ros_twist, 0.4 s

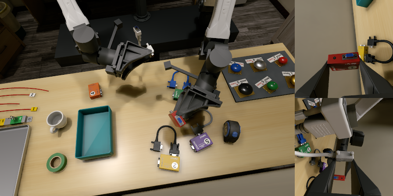R 367 -20 213, 37 92 -12, 30 1 96, 33. L 553 38 143, 77 -56 -30, -37 -2 -93, 64. Camera 746 -53 609, -48 2 -87, 14 99 -6

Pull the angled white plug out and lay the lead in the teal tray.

right_twist: {linear: {x: -0.007, y: 0.001, z: 0.001}, angular: {x: 0.01, y: 0.00, z: 0.05}}
right_gripper: {position: 0.023}
left_twist: {linear: {x: 0.005, y: 0.005, z: -0.003}, angular: {x: 0.02, y: 0.00, z: 0.04}}
left_gripper: {position: 0.054}
